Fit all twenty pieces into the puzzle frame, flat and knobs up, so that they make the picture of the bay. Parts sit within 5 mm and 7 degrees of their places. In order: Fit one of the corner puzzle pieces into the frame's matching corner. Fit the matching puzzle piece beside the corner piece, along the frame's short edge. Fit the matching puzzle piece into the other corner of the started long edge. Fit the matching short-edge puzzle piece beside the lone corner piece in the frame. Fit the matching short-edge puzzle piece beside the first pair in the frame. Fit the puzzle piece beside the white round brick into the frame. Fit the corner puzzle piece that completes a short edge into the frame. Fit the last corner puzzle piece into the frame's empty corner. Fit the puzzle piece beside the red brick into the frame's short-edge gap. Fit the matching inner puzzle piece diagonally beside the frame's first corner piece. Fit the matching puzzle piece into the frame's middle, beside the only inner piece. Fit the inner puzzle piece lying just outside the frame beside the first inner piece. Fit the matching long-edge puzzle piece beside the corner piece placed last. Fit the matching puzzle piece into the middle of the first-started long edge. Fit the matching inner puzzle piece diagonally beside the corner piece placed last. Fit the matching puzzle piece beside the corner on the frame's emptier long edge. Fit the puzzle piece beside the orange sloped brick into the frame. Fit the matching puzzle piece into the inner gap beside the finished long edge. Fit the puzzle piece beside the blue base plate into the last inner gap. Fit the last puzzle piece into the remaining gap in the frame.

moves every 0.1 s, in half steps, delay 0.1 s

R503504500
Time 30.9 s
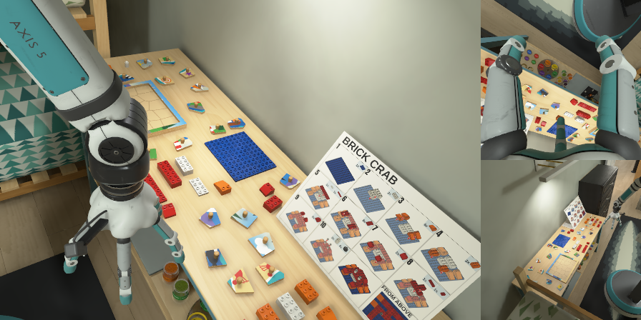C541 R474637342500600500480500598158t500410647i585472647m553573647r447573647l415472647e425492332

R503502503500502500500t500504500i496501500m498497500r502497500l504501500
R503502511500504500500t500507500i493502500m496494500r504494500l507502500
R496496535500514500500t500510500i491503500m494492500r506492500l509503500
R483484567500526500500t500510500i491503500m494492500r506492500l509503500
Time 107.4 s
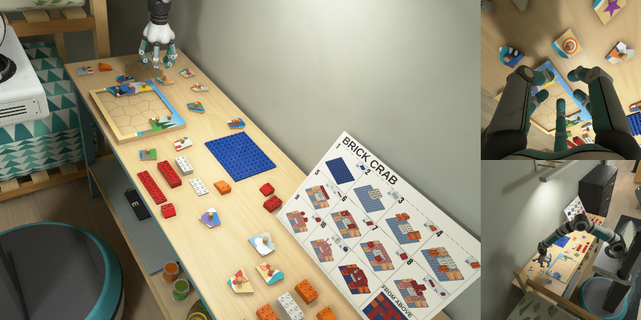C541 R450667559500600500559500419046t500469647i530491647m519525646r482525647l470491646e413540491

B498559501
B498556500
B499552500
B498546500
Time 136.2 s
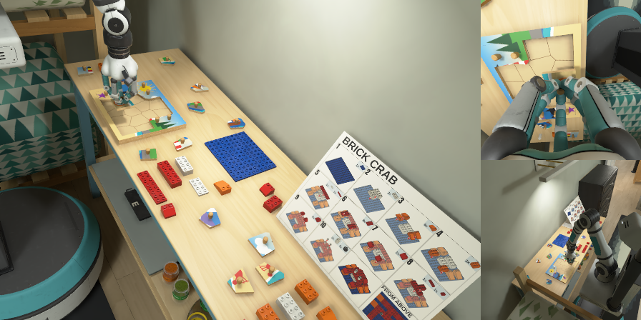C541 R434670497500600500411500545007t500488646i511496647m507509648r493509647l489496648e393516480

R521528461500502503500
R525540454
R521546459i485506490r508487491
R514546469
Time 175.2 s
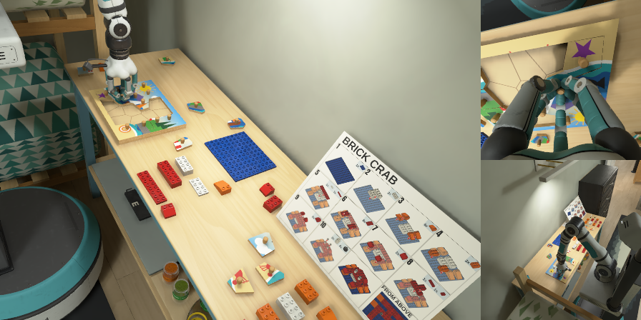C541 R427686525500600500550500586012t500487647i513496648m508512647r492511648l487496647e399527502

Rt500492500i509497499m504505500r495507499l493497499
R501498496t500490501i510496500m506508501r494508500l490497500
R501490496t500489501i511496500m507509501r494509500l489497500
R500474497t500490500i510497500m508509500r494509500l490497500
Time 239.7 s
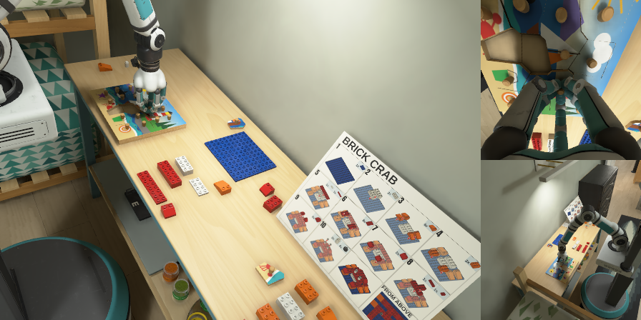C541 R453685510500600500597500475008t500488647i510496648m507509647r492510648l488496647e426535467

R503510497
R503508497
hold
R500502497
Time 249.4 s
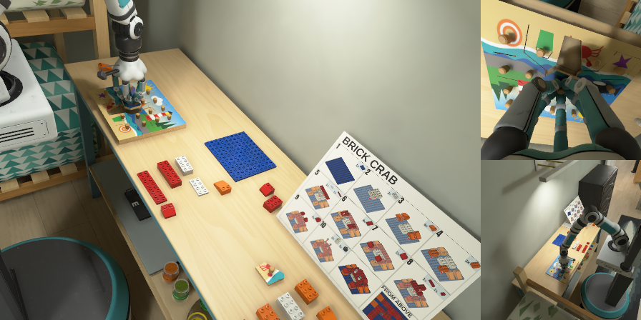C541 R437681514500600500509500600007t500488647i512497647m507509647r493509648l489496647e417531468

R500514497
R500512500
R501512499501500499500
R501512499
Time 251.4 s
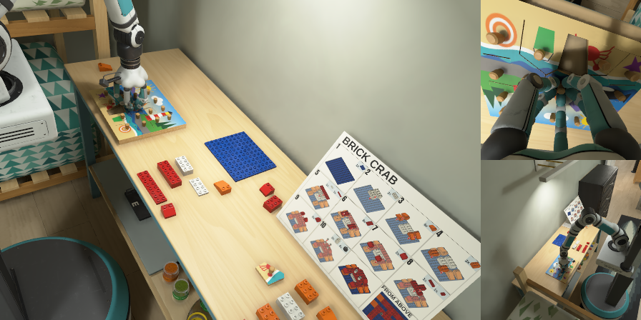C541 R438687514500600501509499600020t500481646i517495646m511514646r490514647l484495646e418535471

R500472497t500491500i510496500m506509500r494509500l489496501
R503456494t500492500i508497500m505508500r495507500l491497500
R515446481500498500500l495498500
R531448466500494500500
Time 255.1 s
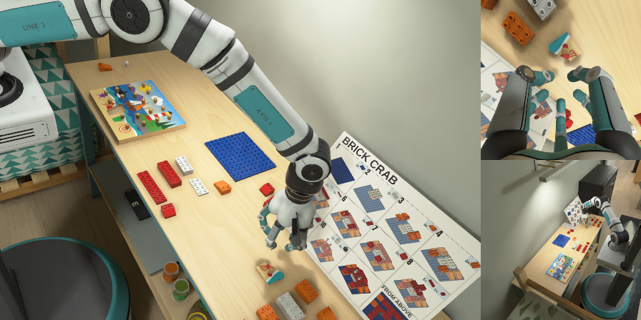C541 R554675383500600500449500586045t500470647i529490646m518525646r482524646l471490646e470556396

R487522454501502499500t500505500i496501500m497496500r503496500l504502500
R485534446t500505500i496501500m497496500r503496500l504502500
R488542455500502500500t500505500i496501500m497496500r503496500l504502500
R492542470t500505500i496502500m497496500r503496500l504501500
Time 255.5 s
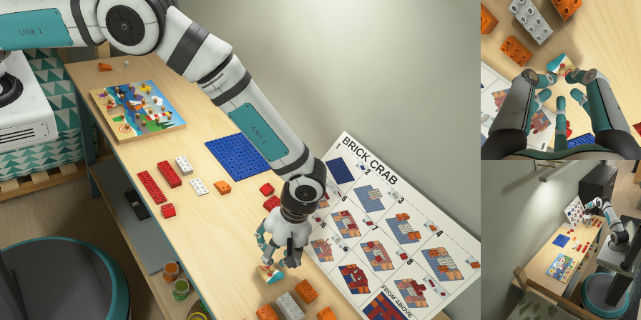C541 R551680373500600500450500586032t500477647i524492646m515520647r486520647l476492646e471558391

R497538486t500505500i496502500m497496500r503496500l504501500
R499534496t500505500i496502500m497496500r503496500l505501500
R497526500t500505500i496501500m497496500r503496500l505501500
R497516500t500505500i496501500m497496500r503495500l505502500
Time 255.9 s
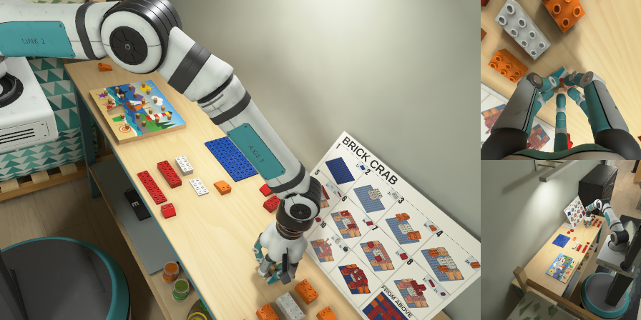C541 R551688371500600500450500587021t500483647i520494646m512516647r489515647l481494647e472565389

R497508500t500505500i496501500m497496500r503495500l505502500
Rt500505500i495501500m497496500r503495500l505502500
Rt500505500i495501500m496496500r504495500l505502500
Rt500500499i495502500m499499500r501499499l505502500
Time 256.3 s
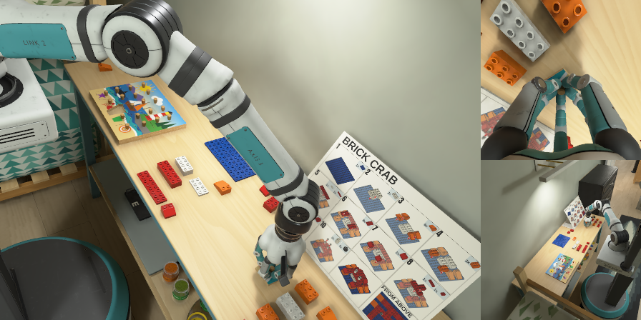C541 R551690371500600500450500587011t500488647i515495647m509512647r492511648l487496647e473566389

Ri495502500l506502499
Rt500500499i497501500l502500499
Rt500507498i494502497m495493496r506492496l507502496
Rt500511495i489504492m491488492r510487492l513504492
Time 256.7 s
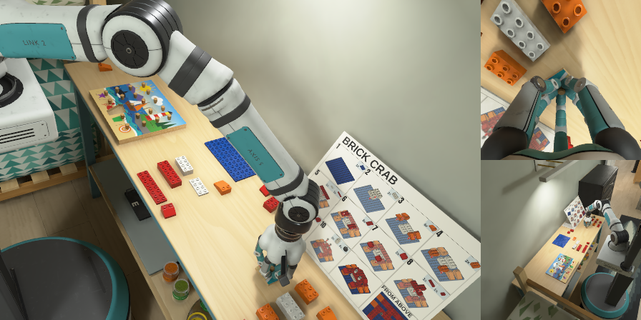C541 R551690371500600500450500587011t500487647i513496648m509512648r492511648l488496648e473566389

Rt500513493i484505489m489485489r512484489l517505489
Rr511484489
R497500503i485505490
Rl515505490
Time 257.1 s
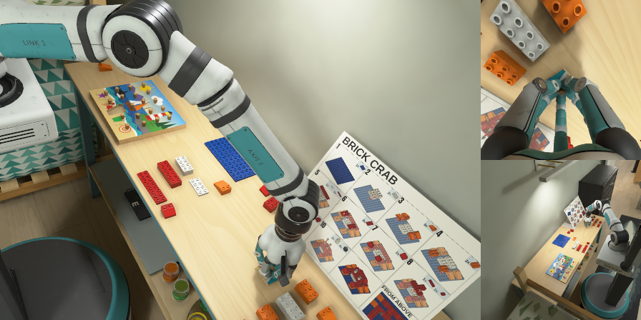C541 R551690371500600500450500587008t500489647i512496647m508510647r493510647l490497647e473566389

R497500503
hold
hold
hold
R497482500
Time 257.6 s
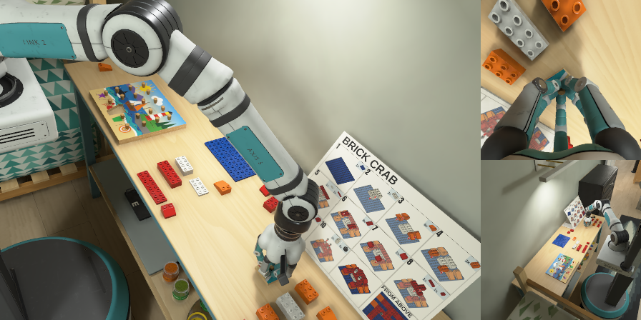C541 R551690371500600500450500587008t500489647i512496647m508510647r493510647l490497647e473566389

R497464500
R493442504500498500500t500513493i486505491m489486490
R485434513500496500500
R468438533500490500500
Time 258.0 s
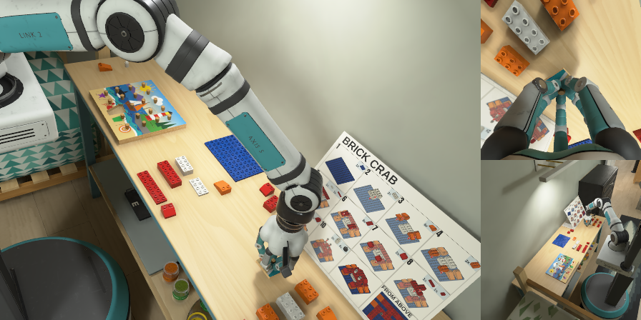C541 R550681372500600500449500586008t500489647i512496647m508510647r493510647l490497647e471560390

R444454555500484500500
R423474576500478500500
R409490588500472500500r512484488
R404498593501470501500
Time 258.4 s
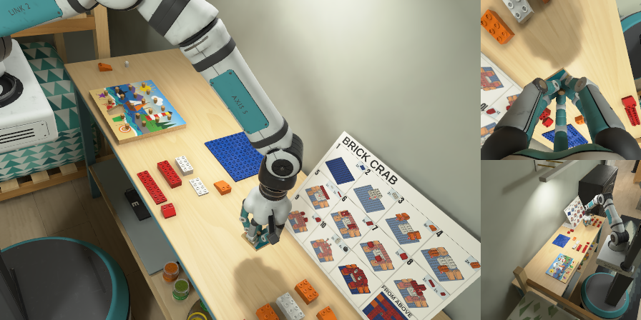C541 R535672387501600500436501577008t500489647i512496647m508510647r493510647l490497647e462540398

R402500595501470501500
R402500595501470501500
R402500595500470500500
R404500593500472500500
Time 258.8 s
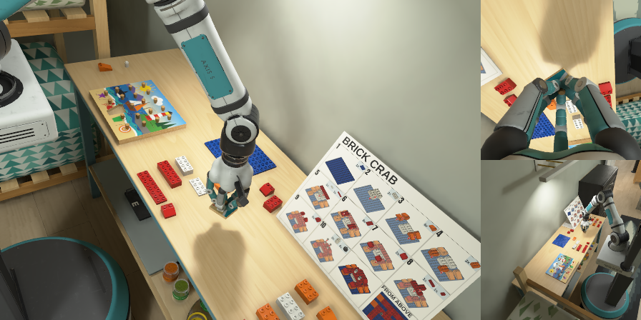C541 R517672406500600500422500562008t500489647i512496647m508510647r493510647l490497647e456531405

R404500593501472501500t500513492i487504492l514505491
R404498593501470501500
R404498593501470501500
R404500593501470501500
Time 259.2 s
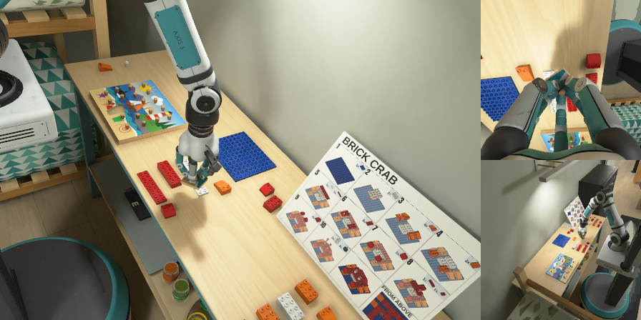C541 R493671429501600500409501541008t500489647i512496647m508510647r493510647l490497647e444522419

R404500593501470501500
R404500593501472501500
R404500593501472501500
R405500595501470501500
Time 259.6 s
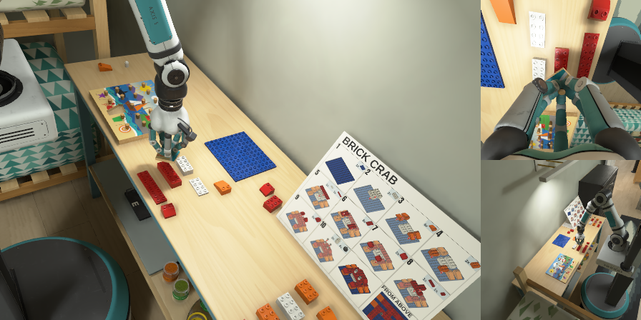C541 R473671450500600500402500520008t500489647i512496647m508510647r493510647l490497647e435517431

R405500595501470501500
R404500593501470501500
R405500595501470501500
R405500595501472501500r512483487l514504491
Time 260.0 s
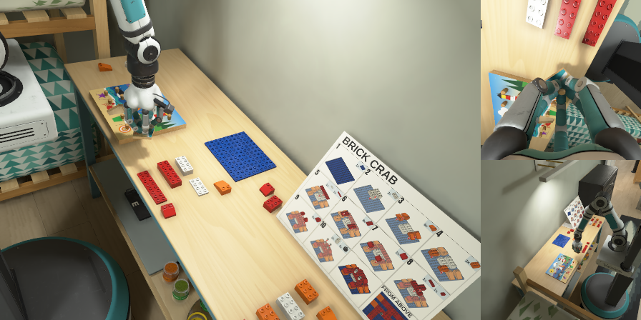C541 R455671468500600500400500500008t500489647i512496647m508510647r493510647l490497647e427516439

R405500595501472501500
R405500595501470501500
R405500595501470501500
R408498595501470501500
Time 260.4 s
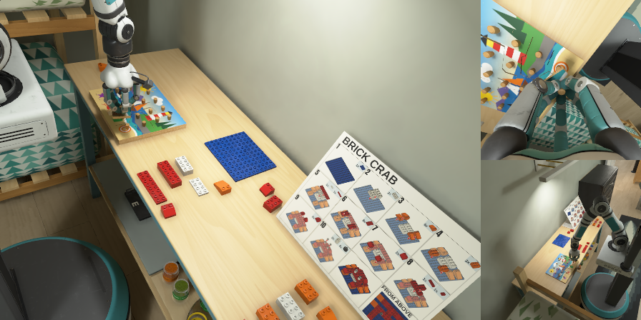C541 R434670488501600499402500478008t500489647i512496647m508510647r493510647l490497647e415517450

R411498592501472501500t501514492i488504493l513504492
R421500582501476501500
R435500565501480501500
R460500542501488501500
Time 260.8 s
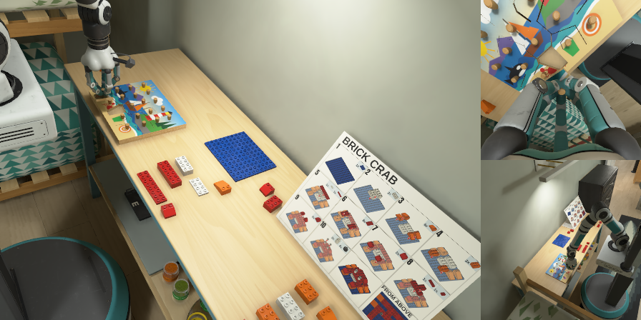C541 R416670507501600499409500459008t500489647i512496647m508510647r493510647l490497647e404519459

R481500520501494501500
R493502507
hold
R500500500501500501500
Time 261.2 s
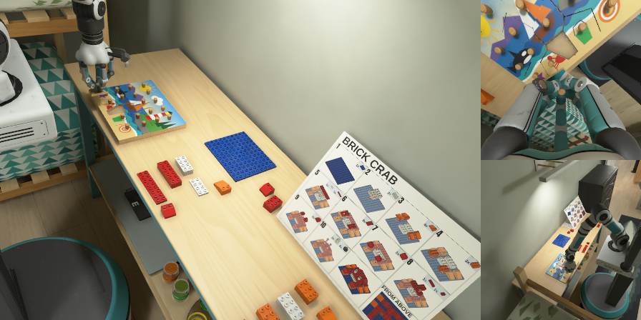C541 R412670511500600500411500455008t500489647i512496647m508510647r493510647l490497647e401521462

R501500499
hold
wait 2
R500502497
R501502496
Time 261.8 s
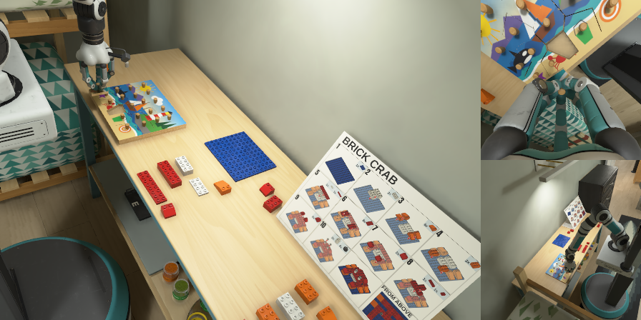C541 R412670511500600500411500455008t500489647i512496647m508510647r493510647l490497647e401521462

Rt501514491i489504493r512482486
hold
hold
R513506496
R528514494
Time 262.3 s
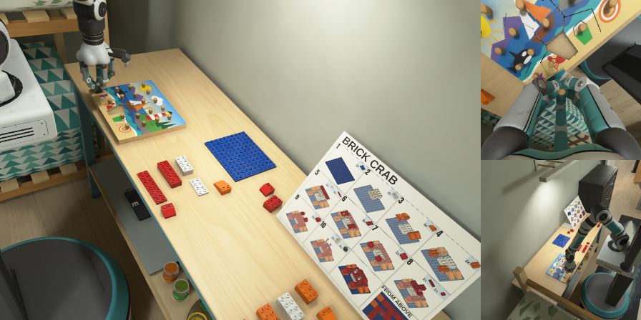C541 R412670511500600500411500455007t500489647i512496647m508510647r493509647l490497647e401521462

R544526492
R552534492t501515492i489504494l512504493
R548540491t501515491
R535540492t501515491
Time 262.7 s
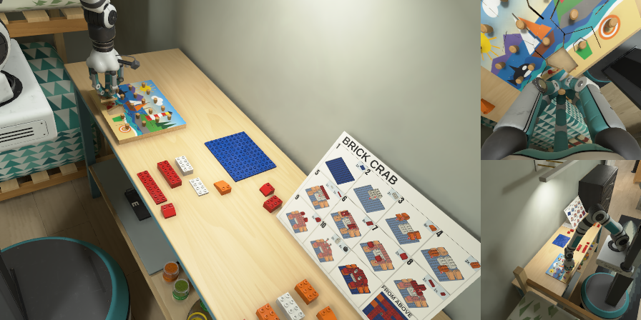C541 R420675510499600500411500455007t500489647i512496647m508510647r493509647l490497647e407524464

R518534495t501515491
R506526497t501515491
R500520497t501515490
R499516499t501515490
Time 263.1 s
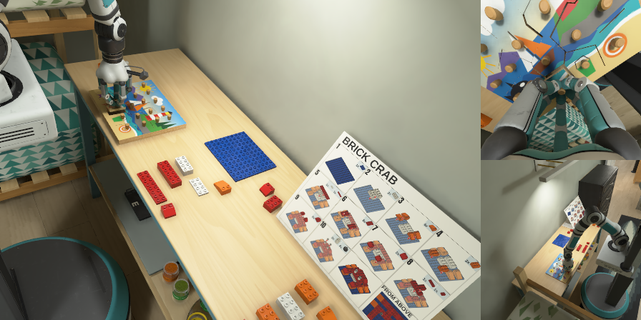C541 R425682509500600500411500455007t500489647i512496647m508510647r493509647l490496647e411529468

R499514499t501515491
R500514497t501515491
R500512497t501515491
R500510497t501515491
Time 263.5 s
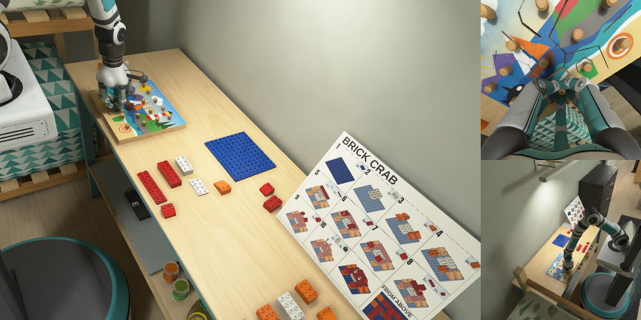C541 R425685509500600500411500455007t500489647i512496647m508510647r493509647l490496647e412531470

R499508499t501515491
R499506499t501515491r513482486
Rt501515491
R500502497t501515491
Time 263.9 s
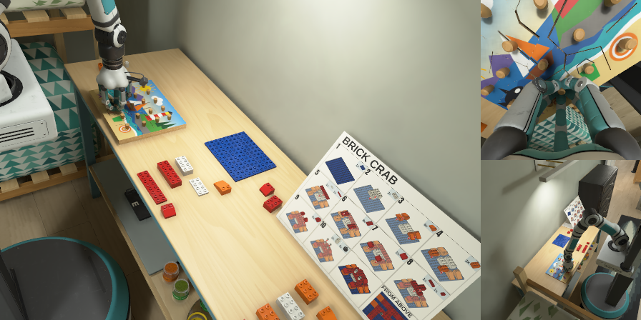C541 R425687509500600500411500455007t500489647i512496647m508510647r494509647l490496647e412532471

Rt501515491
Rt501515491
Rt501511493i492503495m491489492r510486490l509503495
Rt500504498i497501499m497496498r503495497l503501499
Rt500499500i501500500m500501500r500501500l499500500
R500500497m500501500
Rm500501499r500500499
Rt500500499i501500499m501500499r500500499l499500499
Rt500497499i503499499m502502499r498502499l497499499
Rt500493499i506498499m504505499r495506499l493497499
